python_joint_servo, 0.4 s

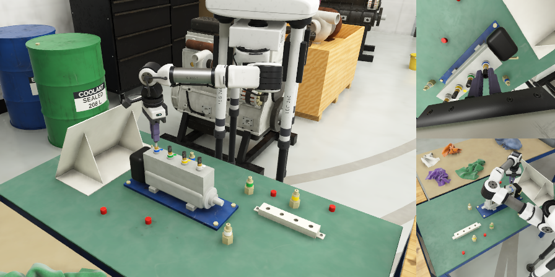R joints -24 106 88 107 73 87 -37, 646 -244 221, -1 0 -100, -72 -69 1, 13. Torso joints 668. Base. Camera 1612 250 809, -83 -26 -48, -30 95 1
arm.servo_j([-0.424, 1.854, 1.529, 1.870, 1.282, 1.526, -0.642])
arm.gripper.move(0.013)
torso.move(0.668)
base.move(0.000, 0.000, 0.000)

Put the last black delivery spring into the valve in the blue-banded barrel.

arm.servo_j([-0.423, 1.842, 1.545, 1.880, 1.299, 1.510, -0.648])
arm.gripper.move(0.000)
